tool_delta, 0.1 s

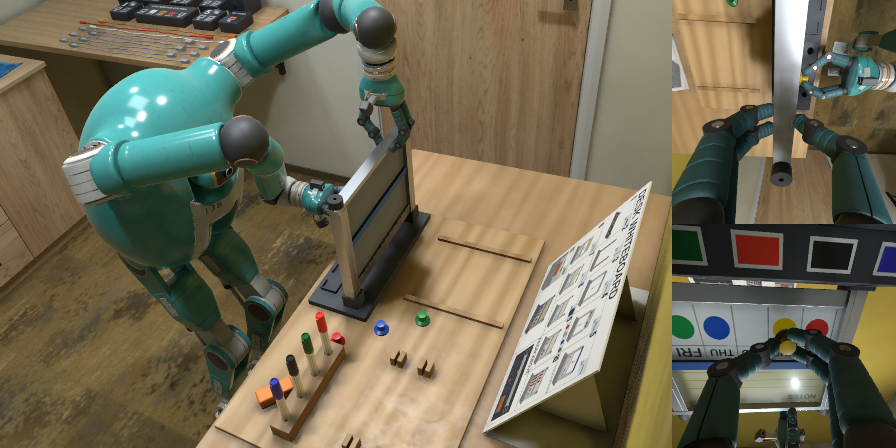R -55 868 1046, 90 3 -43, 43 9 90, 6, tips 0 -11 144, 12 11 146, -12 13 146. L 5 695 1042, 0 100 0, -88 0 48, 17, tips 0 18 145, 12 -17 146, -12 -17 146. Base. Camera 980, -9 65 75, 99 14 0

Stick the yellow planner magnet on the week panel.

R500500501500500500494t500507496i500496498m500492497 L500499510499500500485t500471485i500524489m500523490 B500500500
